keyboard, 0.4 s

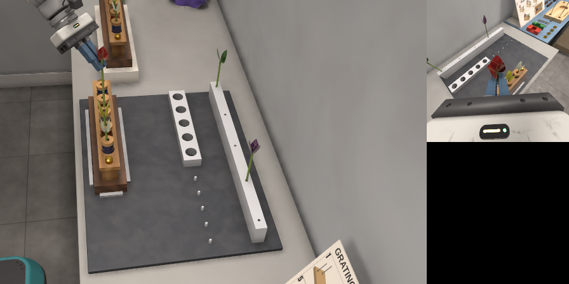R -206 856 1110, 66 65 -39, -51 0 -86, 4. Base. Camera 1154, 7 70 71, 100 -9 0

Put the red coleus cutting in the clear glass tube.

> f21 w1 x4
